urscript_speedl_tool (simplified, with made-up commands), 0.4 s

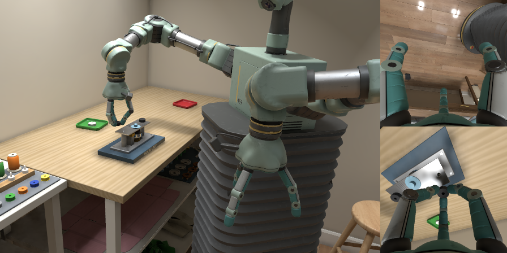R -236 433 1166, 0 100 0, -99 0 -15, 18, tips 0 -18 146, 16 7 146, -14 8 146. L 153 379 595, 0 100 0, -29 0 96, 142, tips 0 82 147, 71 -41 147, -71 -41 147. Base. Camera 555, 2 35 94, 100 -6 0

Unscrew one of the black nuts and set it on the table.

right: speedl(in_tool([-0.131, 0.155, 0.045, -0.01, 0.01, 0.68]), a=5)
right: rq_move(248)
right: set_thumb([0.000, 0.000, 0.000])
right: set_index([0.000, 0.000, 0.000])
right: set_middle([-0.001, -0.003, 0.000])
left: speedl(in_tool([0.000, 0.001, 0.000, 0.00, 0.00, 0.00]), a=5)
left: rq_move(0)
left: set_thumb([0.000, 0.000, 0.000])
left: set_index([0.000, 0.000, 0.000])
left: set_middle([0.000, 0.000, 0.000])
set_base([0.000, 0.000, 0.000])
